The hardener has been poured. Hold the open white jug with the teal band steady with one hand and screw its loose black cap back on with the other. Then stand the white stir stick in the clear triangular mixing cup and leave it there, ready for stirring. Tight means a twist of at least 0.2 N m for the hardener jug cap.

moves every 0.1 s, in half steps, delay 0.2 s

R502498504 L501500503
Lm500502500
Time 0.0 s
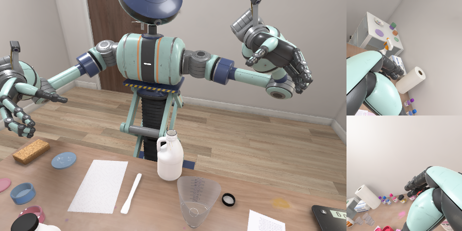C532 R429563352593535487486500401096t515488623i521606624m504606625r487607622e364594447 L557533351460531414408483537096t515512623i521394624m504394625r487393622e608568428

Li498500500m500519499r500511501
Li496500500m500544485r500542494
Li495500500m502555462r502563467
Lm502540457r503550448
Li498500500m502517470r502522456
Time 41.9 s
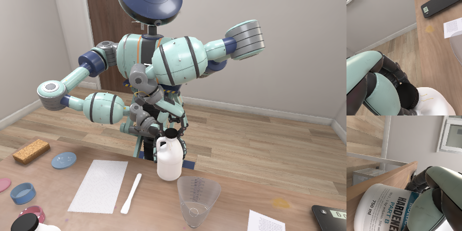C532 R503630386521550416597500524085t515496625i521595626m504596625r488596621e391587425 L505600383500600500401500487037t515480624i524428626m506430626r490459566e553525401

L499498502t501482496i499509497m500507496r500500497
Lt502472493i498514496m500511495
L501498503498530499500t502473492i498514496m500512495r500500497
L502496504498570499500t503473492i498515496m500512495r500500497e506500501
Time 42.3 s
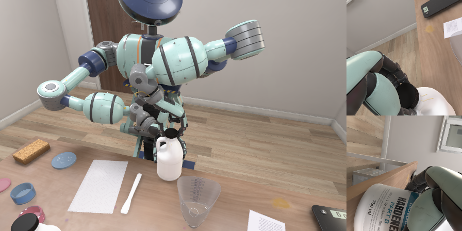C532 R503630386521550416597500524085t515496624i521595626m504596626r488596622e391587425 L505601383500600500401500487033t515479624i524430625m506432625r490459564e554525401

L502494504498594499500i498515496
L502494504497600498500t501474492m500511496r500500497
L501494503497602498500e548508513
L501494503498602499500r500499497
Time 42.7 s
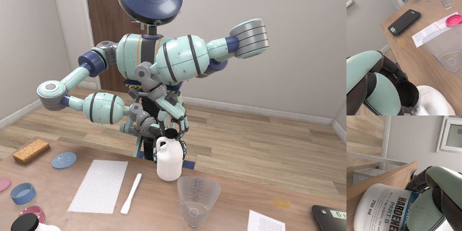C532 R503630386520550416597500523085t515496624i521595626m504596626r488596622e391587425 L505601383500600500411500546031t517477624i524430625m506434625r490459560e559525403

L501492503498600499500e578522521
L501492503496600500500e586530528
L501492503496602500500t499474492i498516496r500499498e595542536
L501492503496602500500e599556541
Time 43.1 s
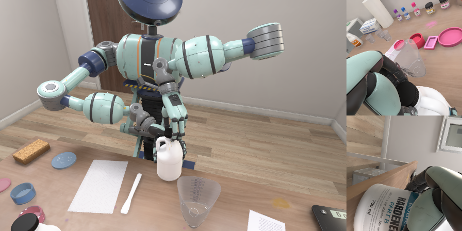C532 R503630386520550416597500523085t516496624i521595626m504596626r488595622e391587425 L505601383500600501457499590031t517477624i524430625m506434625r490458558e571526407

L502490501496590500500e586556540
L502490501497576501500e564548534
L502490501497560501500t496474492r500499500e546538525
L499488502496548502500e527526517
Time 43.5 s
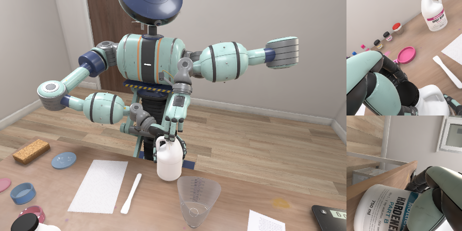C532 R503630386520550416597500523085t516496624i520594626m504596626r488595622e391588425 L506602383501600501530499595031t519477624i524429625m506434625r490458556e595538419

L499490502497540501500
L501488503497538501500t493474492
L501488503499534502500m500507497
L501490503499526502500
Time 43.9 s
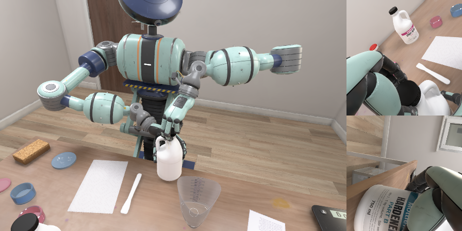C532 R503630385520550416597499523085t516496624i520594626m503596626r488595622e391588425 L506602383501600500556500583029t518476624i523429625m506436624r490457556e600543422

Rt499532500m501490499r500496500 L500490504500522500500
L498490503500520500500t493475492i499517496m500505498
L498490503499516502500
Lt498474492i499520495m500506498
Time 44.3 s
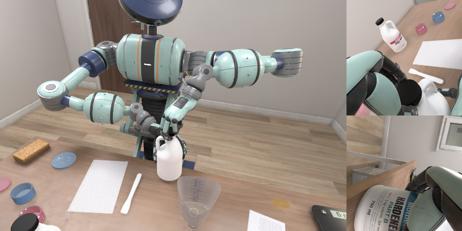C532 R503629385520550416597499522084t515496624i520594626m503596625r487595622e391588425 L506602383500600500570500572028t518476624i523429626m506438624r490457556e603546425

R502502504499498502500
L500490504t501475492i498521494m500506498
R501504503 Lt506477493i497521494m500505499
L501492503500506500500
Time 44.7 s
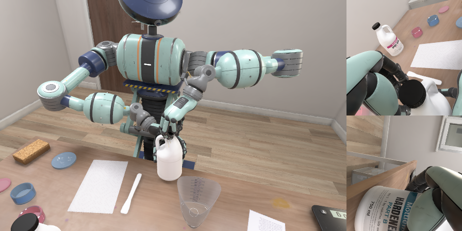C532 R503629386520550416597499523084t515496624i520594626m503596625r488595622e391588425 L505601383499600500573501568016t508469623i525433626m506443623r490457556e603547425

L501492503498512499500t509477493i496521494m500503500
L500494504498512499500t509476492i495522493
hold
L500494504
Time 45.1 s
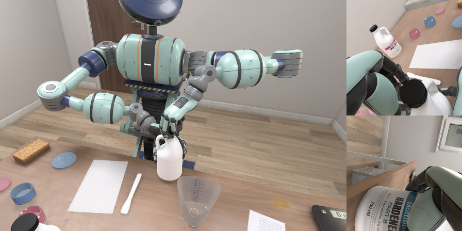C532 R503629386520549415597499523084t515496624i520594626m503596625r488595622e391588425 L505601382500600499577500564015t510469623i525433626m506446623r490457556e604547425

Lt508475491i497523492
hold
L500494504502506501500t509475491
L500494504500514500500t509475491i496523492m500500501
L501494503500512500500t509476491i496522492m499505497
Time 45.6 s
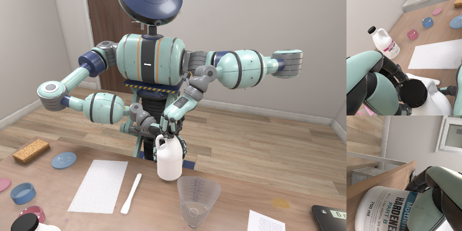C532 R503629386521549416597499523084t515496624i520594626m503596625r488595622e391588425 L505601382500600499578500563015t511469624i525433626m506446623r490457556e604547425

hold
hold
Lt506478492i496520493
L499492506500502500500t503490498i498509498m500500501
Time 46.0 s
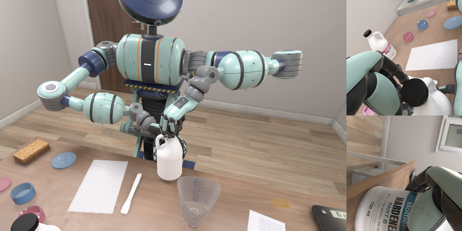C532 R503629386521549416597499523084t515496624i520594626m503596625r488595622e391588425 L506601382500600500582500558013t513470624i525433626m505450621r490457556e604548425

Lt500501500i501500500m500499501
L500490504i501500500m500498501
Lm500498500
L500492504t501499499i499500499m500498500
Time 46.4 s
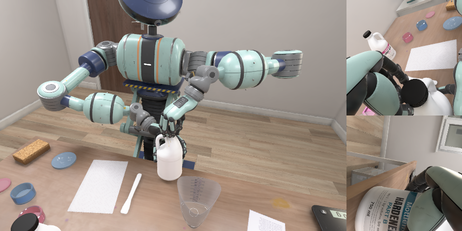C532 R503629386521549416597499523084t514496624i520594626m503596625r488595622e391588425 L506600383500600500582500557018t512473624i526430627m505450621r490457556e604547425

L500486504t501500499i499500499m500497500e490486489
Ri501484500m503490500r499495501 L501478505t502503499i499497499m500492501r500501501e487482490
L501468505t503507500i499495499m501481503r500501505
L500464504500494500500t504511500i498493498m501476503r500503507
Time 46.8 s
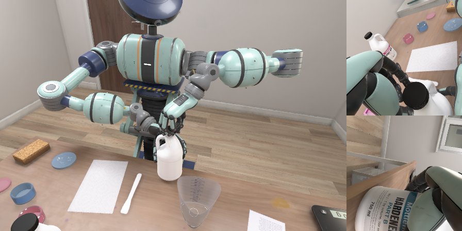C532 R503629386521549416597499523084t514496624i520594626m503596625r488595622e391588425 L505598382500600500582500557022t512475624i525429626m505447621r490457556e604547426

L500476504502470501500t502511501i499492499m501474502r500502507
Ri500484501r500496500 L500492504503444499500t501510501i500492500m500485501r500501505
L500500504503430499500t500507501i500494501m500493501
L500500504502424501500t500503500
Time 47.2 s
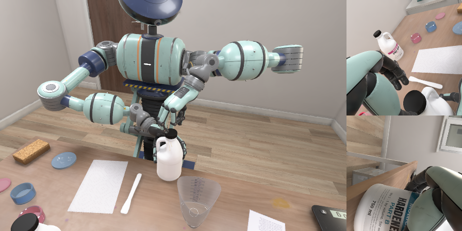C532 R503630386520550416597500523085t515496624i521594625m505596625r487595622e391588425 L505593383500600500568500573055t515488624i524419625m506417625r490460564e602542426

L500500504502420501500r500500501
L500500504503414499500
L498500503503406499500e404436447
L498500503502402501500
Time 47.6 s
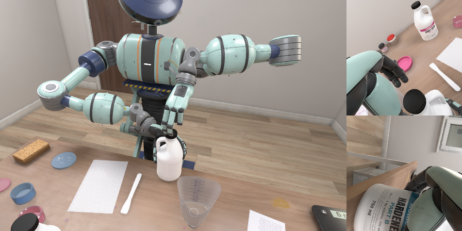C532 R503630386520550416597500523085t515496624i521594625m505596625r487595622e391588425 L506593383500600501515499599061t515491624i524415626m506415625r490460566e592533419

L498500503502398501500e388448453
L500502504503424499500
L500500504501464498500
Ri499483501m500490500r501496500
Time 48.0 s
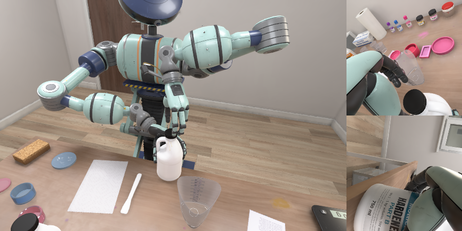C532 R503630386520550416597500523085t515496624i521594625m505596625r487595622e391588425 L505593382500600500454500589060t515491624i524415626m506415625r490460566e577523413

hold
hold
L497506501
L496520500
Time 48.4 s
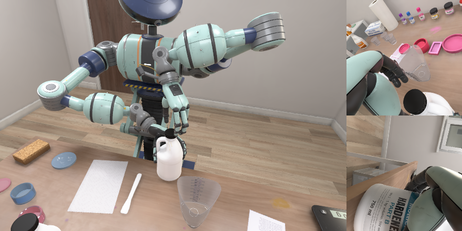C532 R503630386520550416597500524085t515496624i521594625m504596625r487596622e391588425 L506593383500600500447500585060t515491624i524415626m506415625r490460566e572521411

L497528501
L499526502
Rt501532500m500490500r501495500 L501518503
hold
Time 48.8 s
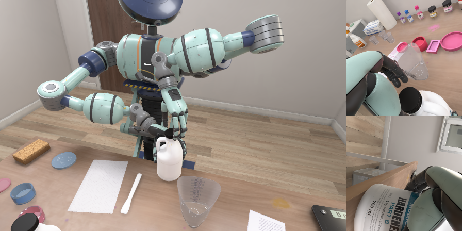C532 R503630386521550416597500524085t515496624i521595625m504596625r487596622e391588425 L505598382500600500447500585060t515491624i524415626m506415625r490460566e570523409

hold
Lt500499500
Lt500496500i500503500m500504500
Lt500495500i500504500m500505500
Lt500495500i500504500m500505500
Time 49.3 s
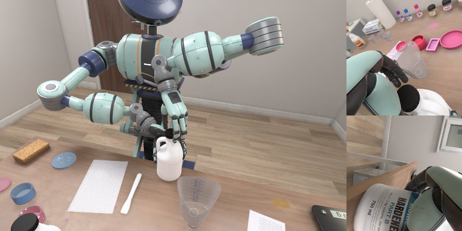C532 R503630386520550416597500524085t515496624i521595625m504596625r488596622e391587425 L505599382500600500447500585059t515489624i524416626m506416625r490460566e570523409

Lt500496500i500505500m500505500
Lt500496500i500505500m500505500
Lt500496500i500505500m500505500
Lt500496500i500506500m500505500
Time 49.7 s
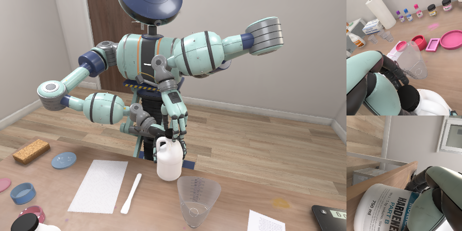C532 R503630386520550416597500524085t515496624i521595625m504596625r488596622e391587425 L505599382500600500447500585047t515484624i524422626m506423625r490460566e570523409

Lt500496500i500506500m500505500
Lt500496500i500506500m500505500
Lt500496500i500501500m501500500
Lt500494499i500504499m500503499
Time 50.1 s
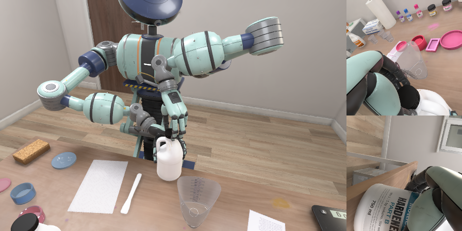C532 R503630386520550416597500524085t515496624i521595625m504596625r488595622e391587425 L505599382500600500447500585038t515480625i524428626m506428626r490460566e570523409

Lt501484496i499509498m500508497r500500497
Lt502475493i498515496m499514495
Lt502475492i498515496r500500497
L499498502500506500500t502474492i498516496m500514495r500500497
Rt502532500i499483501 L499498502500518500500
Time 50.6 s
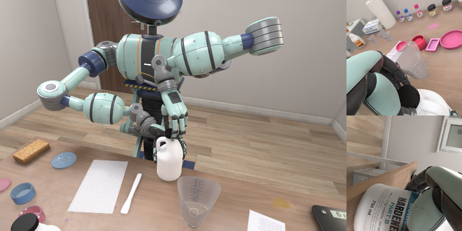C532 R503630386520550416597500524085t515496624i521595625m504596625r488596622e391587425 L505599382500600500447500585035t516478624i524428626m506428625r490459564e570523409

L501496503499526502500r500500497
L500496504499528502500m500513496r500499497
L500496504500526500500
L499496502498524499500t497474492r500499497
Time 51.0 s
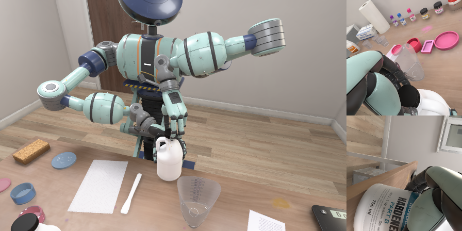C532 R503630385520550416597500523085t516496624i521595625m504596625r488595622e391587425 L505599382500600500457500590034t518478624i524429625m506430625r490459561e573524410

L499496502498516499500t494473492e507506500
L501498503500508500500
Lt492473492m501510497r500499499
Rt499533500
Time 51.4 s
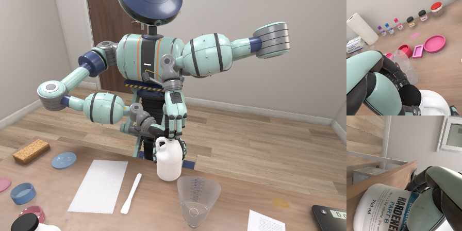C532 R503630385520550416597500523085t516495624i520594625m504596625r488595622e391588425 L505599382501600500471500596034t522478624i523428625m505431625r490458557e577526411

Lt491473492
L498496503499510502500
L498496503499520502500t490473492
L501496503500520500500
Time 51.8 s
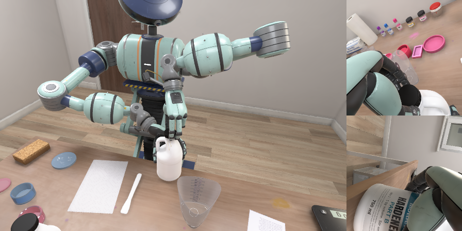C532 R503630385519550416597500523085t516496624i520594625m504596626r488595622e391588425 L505599382501600500472500596034t521478624i523428625m506431625r490457556e578526412

L501498503500512500500
hold
Lt489473491i500515496
L500496504
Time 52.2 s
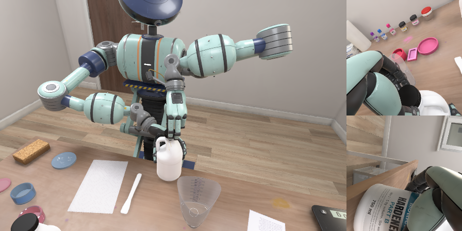C532 R503630385519550416597500522085t516496624i520594625m503596626r488595622e391588425 L505599382500600500481500598034t520478624i523429625m506430625r490457556e581527413

hold
Rt498532500 Lt488473491
L500496504
hold
Lt487473491
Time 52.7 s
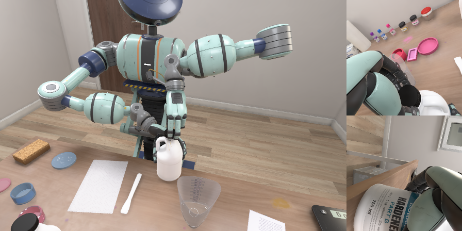C532 R503630385519550416598500522085t516496624i520594625m503596626r488595622e391588425 L505599382500600500481500598034t520479624i524429625m506430625r490457556e581527413

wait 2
Rt498523501i500488501m501493500r501496500 L500494504t492481495i499510498m501508497
Rt499506501i500497500m500498500r500499500 Lt497494499i500503499m500503499
Rt500499500i500501500m500501500r500501500 L498492503t500501500i500499500m500499500
L498490503
